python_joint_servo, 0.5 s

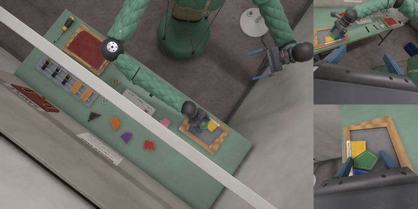R joints 92 25 -103 90 -96 31 9, 902 124 30, 36 63 -69, 87 -49 1, 80. L joints 37 45 2 130 -78 91 -5, 590 263 294, 26 -80 -54, -93 -35 7, 110. Torso joints 548. Base. Camera 908 -179 1259, -8 0 -100, -12 99 1
right.servo_j([1.608, 0.430, -1.801, 1.572, -1.670, 0.547, 0.152])
right.gripper.move(0.080)
left.servo_j([0.646, 0.780, 0.037, 2.272, -1.365, 1.589, -0.093])
left.gripper.move(0.110)
torso.move(0.548)
base.move(0.000, 0.000, 0.000)

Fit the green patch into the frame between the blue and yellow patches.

right.servo_j([1.612, 0.431, -1.793, 1.576, -1.645, 0.557, 0.138])
right.gripper.move(0.082)
left.servo_j([0.646, 0.781, 0.038, 2.273, -1.364, 1.589, -0.092])
